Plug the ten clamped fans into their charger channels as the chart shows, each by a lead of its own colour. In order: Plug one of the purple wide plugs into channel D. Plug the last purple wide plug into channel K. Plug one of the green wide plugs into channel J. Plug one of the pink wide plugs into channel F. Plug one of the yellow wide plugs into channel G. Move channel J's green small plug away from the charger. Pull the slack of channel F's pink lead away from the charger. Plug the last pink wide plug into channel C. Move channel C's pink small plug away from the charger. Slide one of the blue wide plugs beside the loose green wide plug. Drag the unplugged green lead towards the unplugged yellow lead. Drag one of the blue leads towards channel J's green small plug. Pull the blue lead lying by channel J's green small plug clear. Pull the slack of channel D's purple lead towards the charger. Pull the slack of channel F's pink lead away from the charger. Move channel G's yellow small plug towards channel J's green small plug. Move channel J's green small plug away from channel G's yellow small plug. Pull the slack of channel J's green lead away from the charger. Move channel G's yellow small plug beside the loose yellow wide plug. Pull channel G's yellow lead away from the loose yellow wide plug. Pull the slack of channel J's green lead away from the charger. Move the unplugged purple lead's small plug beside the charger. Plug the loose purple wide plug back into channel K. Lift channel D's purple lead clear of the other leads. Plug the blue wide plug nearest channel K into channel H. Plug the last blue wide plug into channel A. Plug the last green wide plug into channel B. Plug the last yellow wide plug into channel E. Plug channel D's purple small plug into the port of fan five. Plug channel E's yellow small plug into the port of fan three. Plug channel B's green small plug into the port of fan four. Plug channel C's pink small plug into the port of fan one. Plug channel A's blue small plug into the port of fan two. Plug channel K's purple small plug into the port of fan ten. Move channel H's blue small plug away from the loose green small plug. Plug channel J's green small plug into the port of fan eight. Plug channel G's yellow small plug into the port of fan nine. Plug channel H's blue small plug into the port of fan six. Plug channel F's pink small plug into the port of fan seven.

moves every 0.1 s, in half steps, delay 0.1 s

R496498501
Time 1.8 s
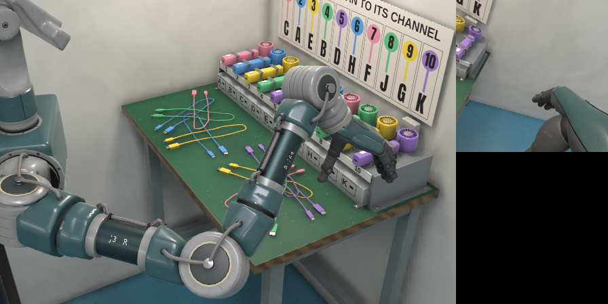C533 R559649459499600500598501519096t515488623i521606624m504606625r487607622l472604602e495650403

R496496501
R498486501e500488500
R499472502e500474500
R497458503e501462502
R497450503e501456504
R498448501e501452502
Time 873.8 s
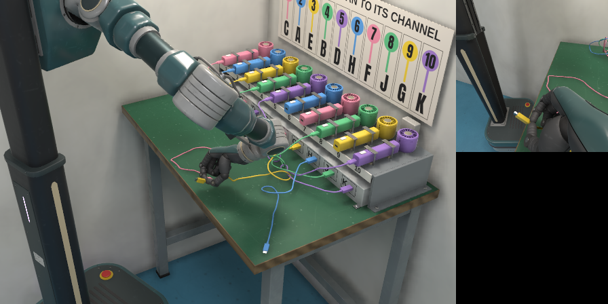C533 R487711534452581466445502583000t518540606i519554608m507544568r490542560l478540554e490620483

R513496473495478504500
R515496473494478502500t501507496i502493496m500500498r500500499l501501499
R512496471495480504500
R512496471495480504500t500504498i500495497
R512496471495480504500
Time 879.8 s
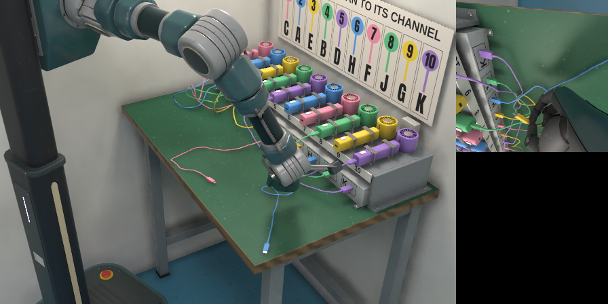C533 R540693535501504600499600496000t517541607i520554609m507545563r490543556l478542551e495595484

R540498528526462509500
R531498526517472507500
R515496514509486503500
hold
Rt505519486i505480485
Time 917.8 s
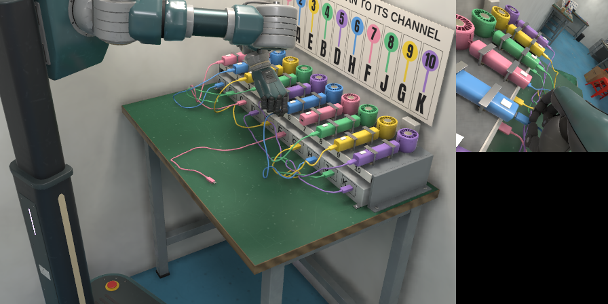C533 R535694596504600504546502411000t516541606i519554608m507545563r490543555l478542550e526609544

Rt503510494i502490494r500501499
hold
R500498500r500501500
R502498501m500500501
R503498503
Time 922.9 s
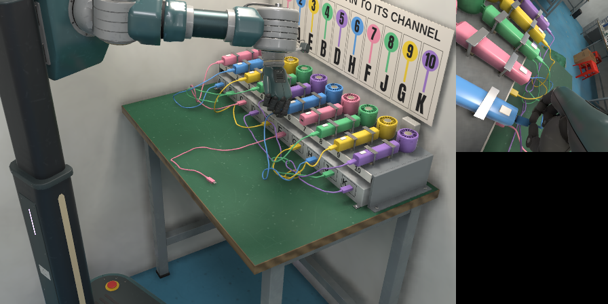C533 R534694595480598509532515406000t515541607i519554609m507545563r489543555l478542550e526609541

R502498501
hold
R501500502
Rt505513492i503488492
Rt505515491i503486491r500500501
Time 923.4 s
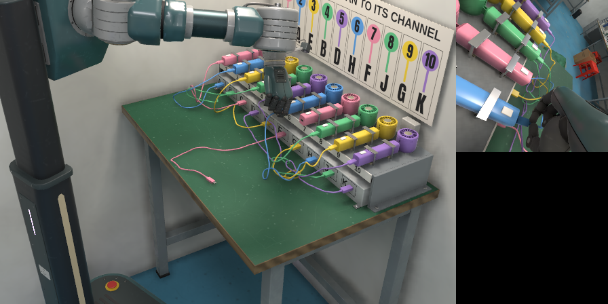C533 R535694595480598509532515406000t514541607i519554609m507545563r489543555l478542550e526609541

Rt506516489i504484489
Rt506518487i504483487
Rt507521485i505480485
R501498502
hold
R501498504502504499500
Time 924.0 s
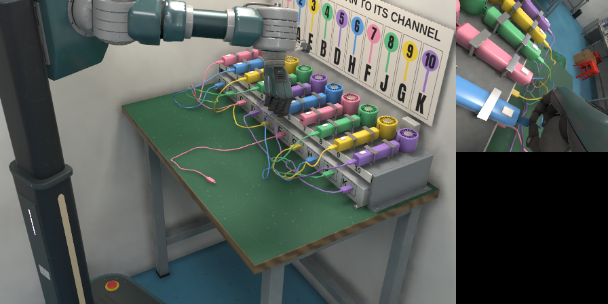C533 R535694595480598509532515406000t514541607i519554609m507545563r490543556l478542550e526609541

R501498504502508499500
R501498504500512500500
R500498506500512500500
R500498506500512500500
R502498506499510498500
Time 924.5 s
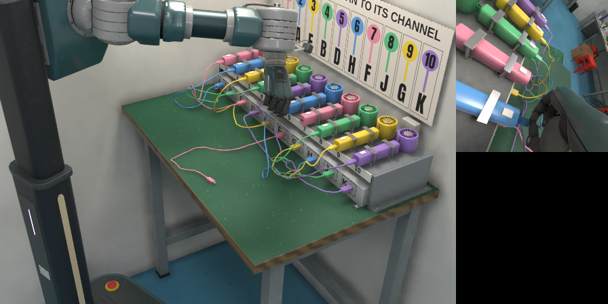C533 R535694596480598510525515404000t514541607i519554609m507545563r490543556l478542550e526610542

hold
hold
R503496503502502499500
Rt506518487i504482487l500500501
Rt506516489i504484489m500500501l500499501
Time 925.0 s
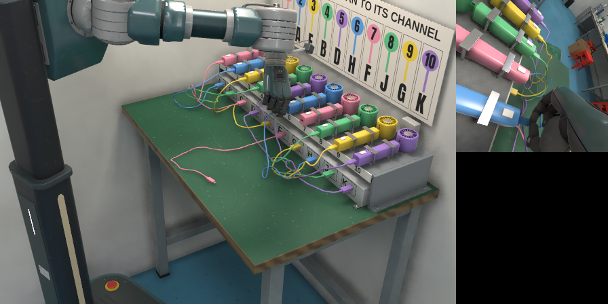C533 R535694596481598511521515403000t514541607i519554609m507545563r490543556l478542550e526610543

R505498503500500500500
R506498505t506517488i504483488m500499501r500499501
R506498506501500498500
R508496506501498496500t506518487i504482487l501500501
R508496506502498493500
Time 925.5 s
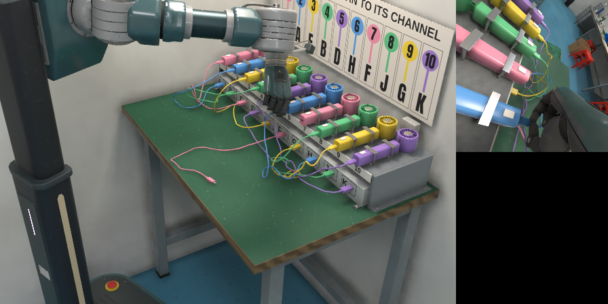C533 R535694597481598511521515403000t514542607i519554609m507544564r490542557l478541551e526610543

R511496507t506519486i504481486l501500500
R511496507503498495500
R511496509503496495500t507520485i505480484m500501500r500501499
hold
R511496507
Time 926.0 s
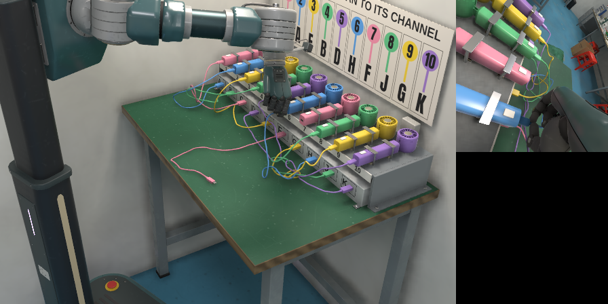C533 R535694597484598512523515404000t514542607i519554609m507544564r490542557l478541552e526610543

R506498505499500498500
hold
hold
R508496506503498497500
R508496506502498493500t506517488i504482487m500500499
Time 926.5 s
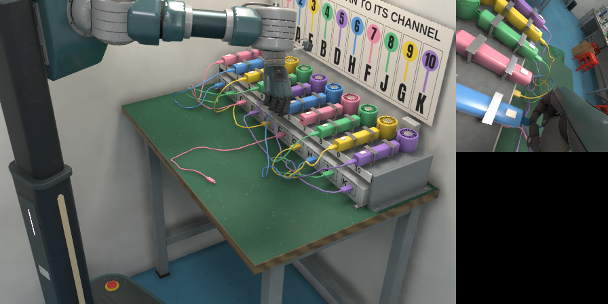C533 R536694597486598511524515404000t514542607i519554609m507545564r490543557l478541552e526610543

R511496507503498491500t506514491i503485490m500499500
R511496507503496491500t506513491i503486490m500499501r500499501l500500501
R508496506t505510494i502489493m500499502
R506496505503498495500t505507496i502491495m500500503r500499502l501499502
R504496505t504505497i500494496m500500503r500499503l501499503
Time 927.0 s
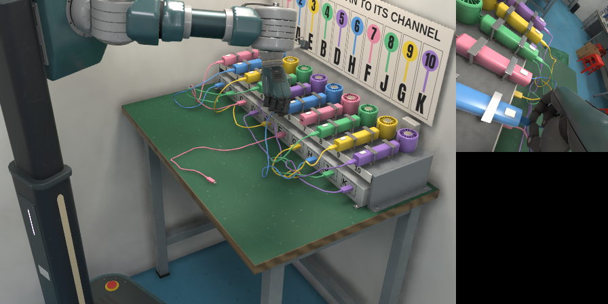C533 R536694597490599513528515405000t514542607i519554609m507544564r490542558l478541552e526610542

R506498505i499493496m500500504r500499503
R506498505t504506496l500500502
R503498503499500498500t504507496i502492495
Ri502491495
hold
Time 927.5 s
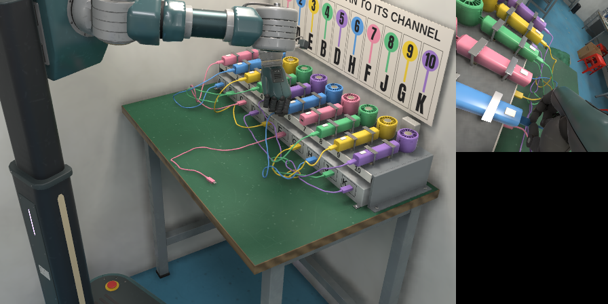C533 R536694597492599513528515405000t514542607i518555610m507544569r490541561l478540555e526609542

R502498501t504503497i501496496m499500501r500500501l501500501
R501498502t503494500i499504498m499499503r500499503l501499502
Rt503488499i499510498m500500505r500499505l501499503
R500496500t502487501i498511500m500499503r500499503
R498488499t503488501i499508500m500500502r500500502l500500502
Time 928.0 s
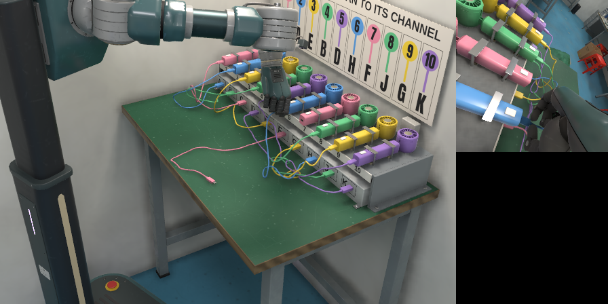C533 R536694597492599513528515405003t515535605i518561607m506543573r490540565l479539558e526609542

R493476496501498496500t501494501i499503500
R485470492500496487500t500499500
R479470486500494479500t500502500i500499500
R474474485498494473500
R478476488498494473500
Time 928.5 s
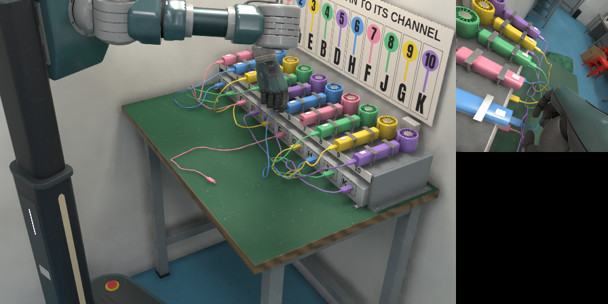C533 R534688596502599514533512406012t518528607i517566608m506543574r490540566l479539559e526607539

R486486494499494482500
hold
R498498499
hold
R487498491500504500500
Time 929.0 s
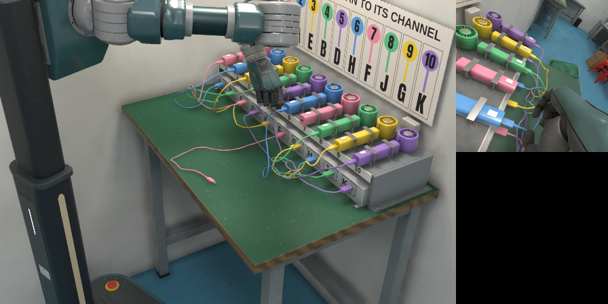C533 R533686594512598513537508407011t518528607i517566608m506543574r490540566l479539559e527605538

R439496458500526500500e501498483
R393496424500548500500
R387506415499560498500
R405522428499562496500
R422530442497564497500
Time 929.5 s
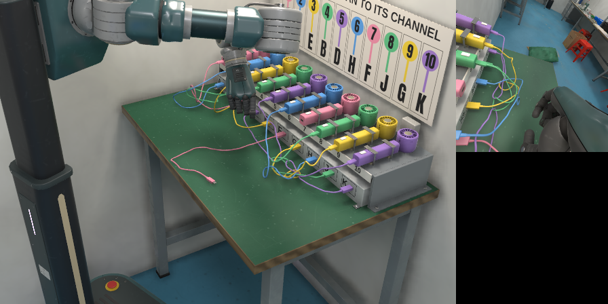C533 R515687580517598509505508400011t518528607i517566608m506543574r490540566l479539559e527607533

R427534447498564499500
R429538446498564499500
R428544442498562499500
R426558443498562499500
R429574444500560500500e490532466
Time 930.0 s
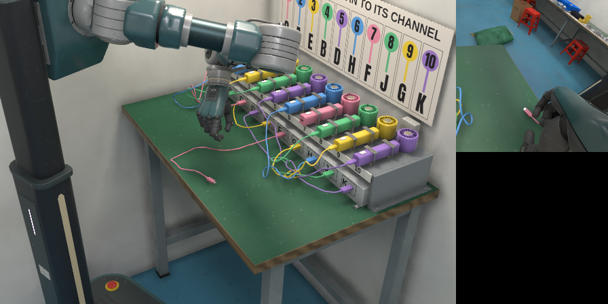C533 R497697566521598496452507413011t518528607i517566608m506543574r490540566l479539559e525615526

R440594455500550500500
R455600468500536500500
R473570481501520502500
hold
R498502501
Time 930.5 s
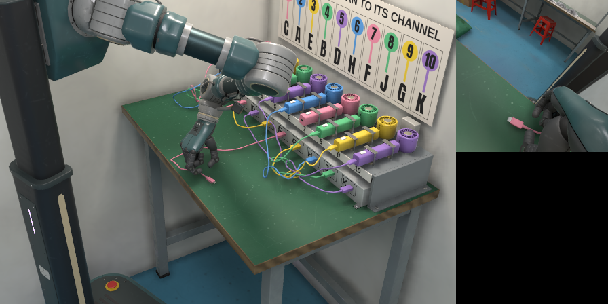C533 R486717556519598488426506433011t518528607i517566608m506543574r490540566l479539559e523625522

hold
R498502501
R500514500498496501500
R504528499498492501500
R502530499
R500524500
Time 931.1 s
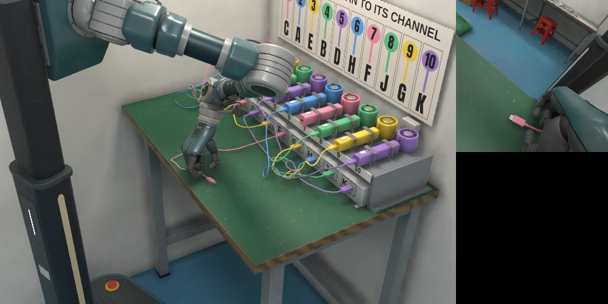C533 R486720556518598489427505431011t518528607i517566608m506543574r490540566l479539559e522626524

R498518501
R498514499
R498508499
R500506500500500500500
hold
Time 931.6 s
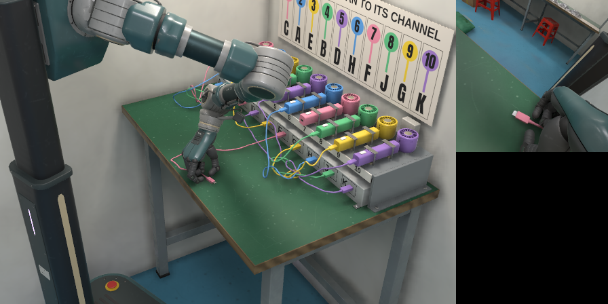C533 R486724556518598488428505431011t518528607i518564606m506543574r490540566l479539559e522628525

Rt499500500i499501502
Rt500501500i500499502
Rt499504500i500497502
Rt500504500
Rt500504500i500496501
Ri500496501
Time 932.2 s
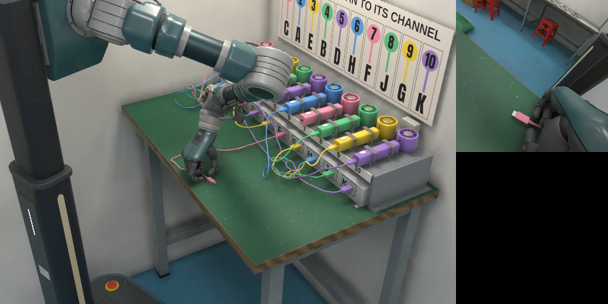C533 R486724556517598488428504431007t517531606i518563607m506543574r490540566l479539559e522628525

Rt500502500
R501506502t500502500i500496501
Rt500502500
Rt500502500i500496501
Rt500502500i500497501
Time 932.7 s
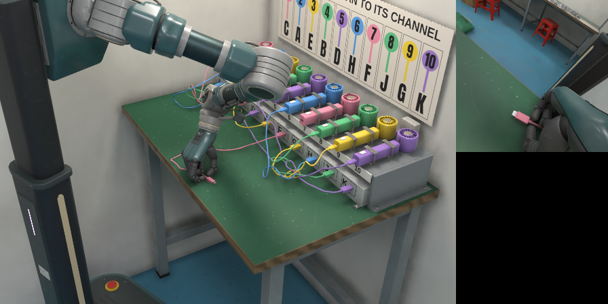C533 R486724556517598488428504431001t518535606i518559607m506543574r490540566l479539559e522628525

Rt500502500i500497501
Rt500502501i500497502
Rt500502501i500497502
Rt500502501i500497502
Rt500503500i500501501
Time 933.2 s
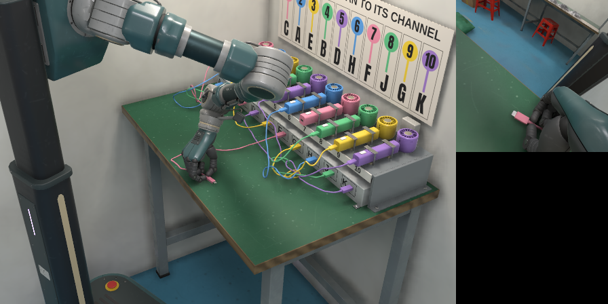C533 R486724556518598488428505431000t518538606i519555607m506543574r490540566l479539559e522628525

Rt500506497i501494497m500500499r500500499l500500499
Rt502514492i503487492m500500497r500500497l500500497
Rt503519487i504482488
Rt502517489i503484490m500500497r500500497l501501497
Rt502514491i503487492m500500497r500500497l501501498
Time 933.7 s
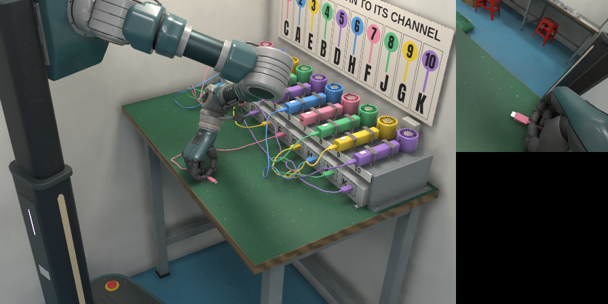C533 R486724557518598488428505431000t518540605i519553606m506543571r490540564l479539557e522628525

Rt501511494i502490495m500500497l501501498
Rt501508496i501492497m500500497r500500497l500500498
Rt501505497i501495498m500501498r500501498l500500499
R500498500t500502499i500498500m500501500r500501500
R500464500500496500500m500500502l500500502
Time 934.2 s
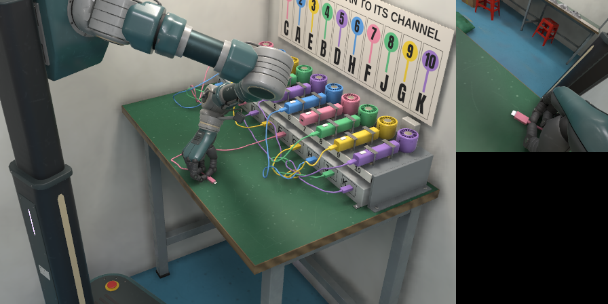C533 R486724557518598488428505431000t518539605i519553606m506544567r490540560l479540554e522628525

R500430500500492500500r500500502
R498440501499492498500m500500502
R496474501499496498500
Rm500500501r500500501
hold
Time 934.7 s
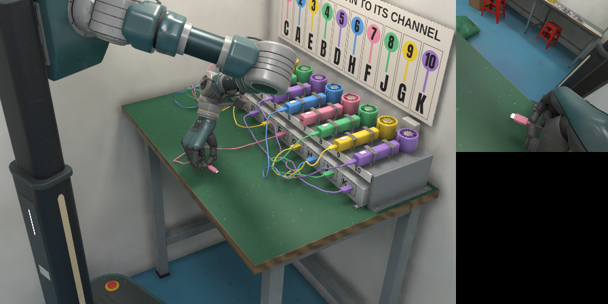C533 R487714557519598489431505428000t518539606i519553608m507544569r490541562l479540556e523624523

hold
Rm500500499r500500499
R506480500500488500500
R525448505498466501500e510468505
R540432509498450501500
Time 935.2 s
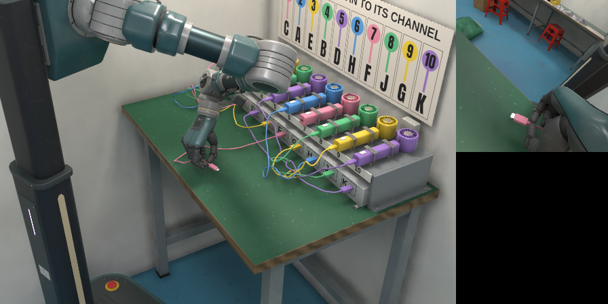C533 R488711557519598490436505424000t518539606i519553608m507544569r490541562l479540556e523623523

R545436509496442501500
R547450509496442499500
R549458510497442497500m500500501
R550464512497442497500r500500501
R550466512497442497500
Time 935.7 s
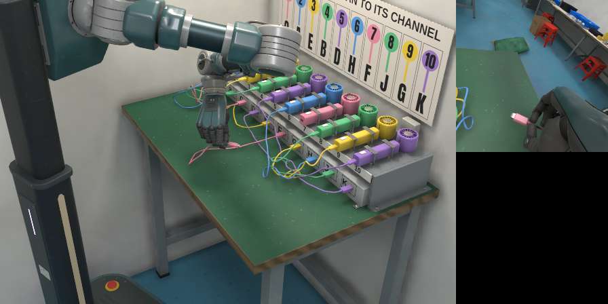C533 R500697560521598499481503402000t518539606i519553608m507544569r490541561l479540556e525615524

R555472515497442497500
R560480517497442497500l500500501e503472491
R565488520499442496500m500500501e502470487
R568492523499442496500
R578496531499446496500
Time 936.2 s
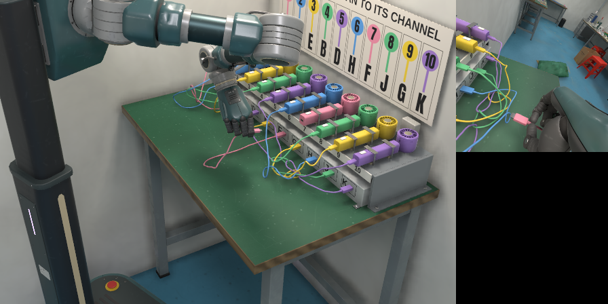C533 R516692565521597508532501405000t518539606i519553608m507543570r490541562l478540557e526608523

R592500543499454496500
R581500540501468498500
R542500523499484498500
R510500505
hold
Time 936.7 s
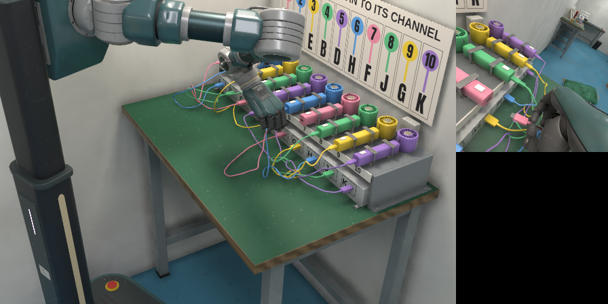C533 R533692573519597513558499419000t518539606i519553608m507543570r490541562l478540557e526604520

R496500499502500499500
Rm500500499r500500499l501500499
R498498501
R505502503499502498500
R519506509
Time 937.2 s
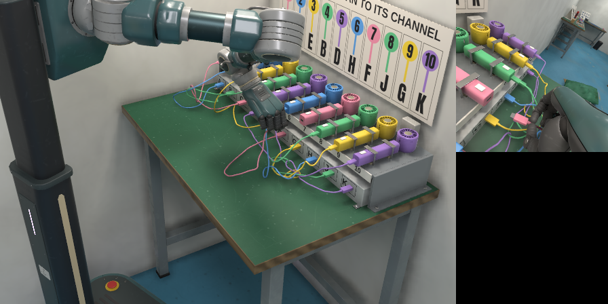C533 R533692573520597514558500419000t518539606i519553608m507543570r490541562l479540556e526605520

R529510514501502496500
R532510515500502494500
R527508515
R522504512499502498500m500500499
R514500506
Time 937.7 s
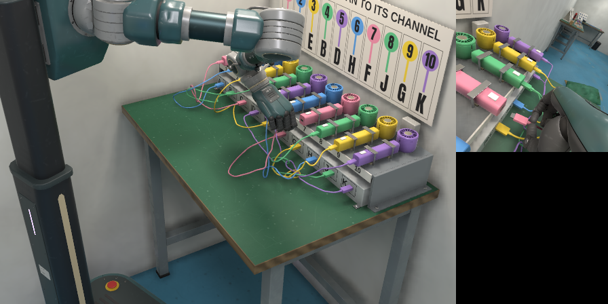C533 R541695576523596513557498418000t518539606i519553608m507543569r490541562l479540556e526606524

hold
R498498501
hold
hold
R501498502497500497500
R504498505494500495500
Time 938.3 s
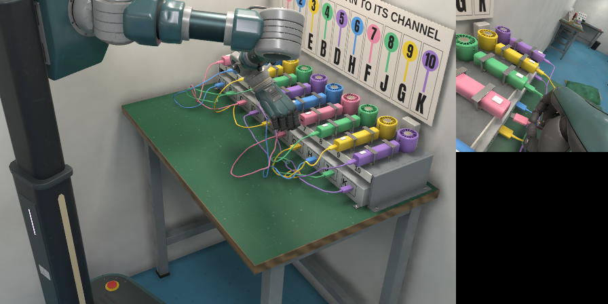C533 R543695577523596513556497417000t518539606i519553608m507543569r490541562l479540556e527606524

R504498505494500495500
R503498503
R503498503
R503498503
R503498503
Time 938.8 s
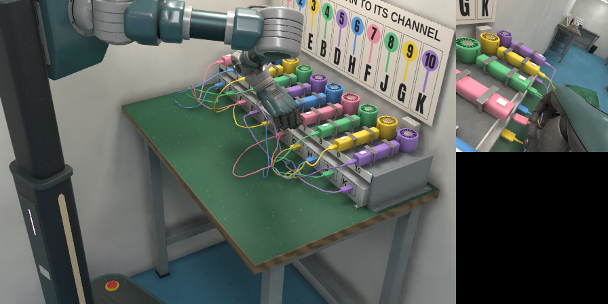C533 R544695578526596510556494418000t518539606i519553608m507543569r490541562l479540556e527606527

Ri501497498
R501498502t501504498i501496498
R501498502r500501499l500500499
Rt501505498i501495498m500500499
Rt501506497i501495497r499501499l500500499
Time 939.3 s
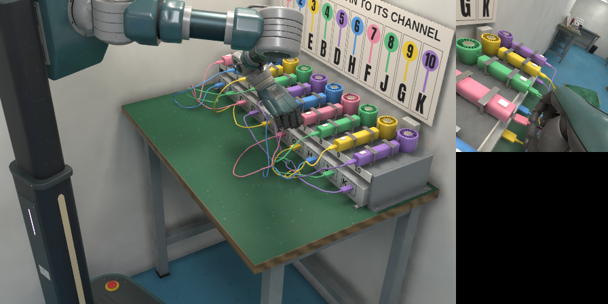C533 R545695578526596510556494418000t518539606i519553608m507543569r490541561l479540555e527606527

Ri501494497
Rt501507496i501493496
Rt501508496
Ri501492495
Rt501509496
R500498500t501510495i501491494
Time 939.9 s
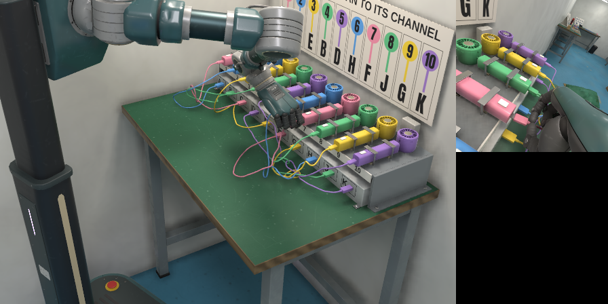C533 R545695578526596510556494418000t518539606i520553608m507543568r490542560l479540555e527606527

R500498500500502500500i500490493
Rt501511494i501489493r500500499
R500498500500502500500t502511493m500501499l500500499
Rt502512493i502488493
Ri502488492r500500499
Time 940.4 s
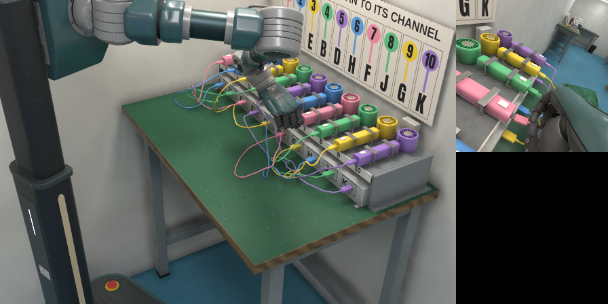C533 R545695578526596510555494417000t517540606i520553608m507544567r490542560l478540554e527606527

R501500502t502513492i502487491m500500499
Rt502514491i502486491l501501499
Rt503515491r500501499
Ri503486490m500500499
R501496502500502500500t503516490i503485489
